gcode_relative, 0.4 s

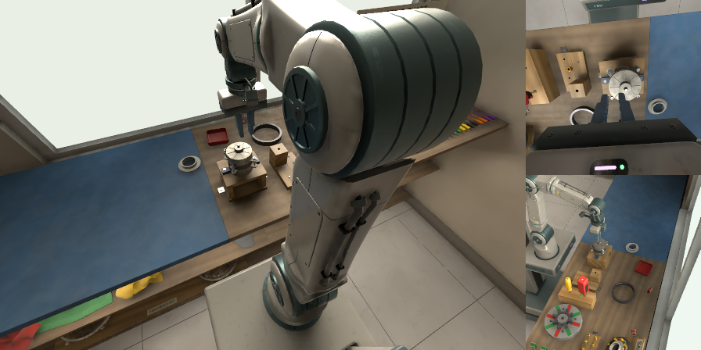R 435 -25 223, -1 -1 -100, 0 100 -1, 18. Camera -6 119 576, 59 -26 -76, -41 -91 0

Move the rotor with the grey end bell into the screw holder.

G91 G1 X-2.1 Y23.3 Z-3.5 A0.2 B-0.2 C-0.1 S18.5
